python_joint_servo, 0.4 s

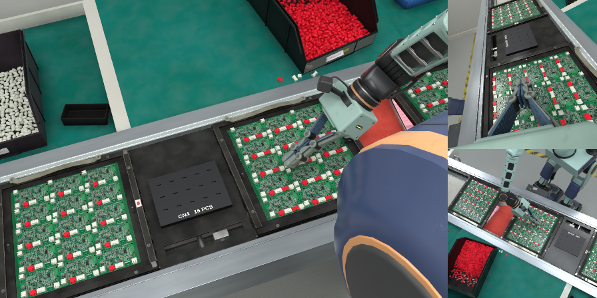R joints 5 45 8 101 45 59 42, 478 197 78, -20 68 -71, 96 29 0, 0. Torso joints 276. Base. Camera -141 300 898, 62 4 -78, -1 -100 -6
arm.servo_j([0.087, 0.778, 0.135, 1.755, 0.788, 1.030, 0.736])
arm.gripper.move(0.000)
torso.move(0.276)
base.move(0.000, 0.000, 0.000)

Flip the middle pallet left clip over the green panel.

arm.servo_j([-0.007, 0.748, 0.200, 1.841, 0.869, 0.902, 0.767])
